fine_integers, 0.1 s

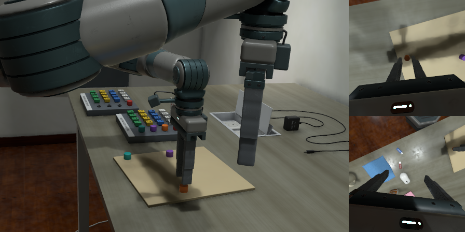R 673 -343 282, 0 0 -100, 29 96 0, 128. L 614 6 52, -1 1 -100, -23 97 1, 34. Base. Camera 491 -1001 534, 9 95 -31, 100 -7 5
67344,-34264,28246,-4536,-31074,-49,12800,61426,576,5244,3647,-31159,-121,3368,0,0,0

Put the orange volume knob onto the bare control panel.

67342,-34231,28258,-4533,-31073,-55,12800,61509,537,4755,3644,-31194,-49,3368,1,3,1
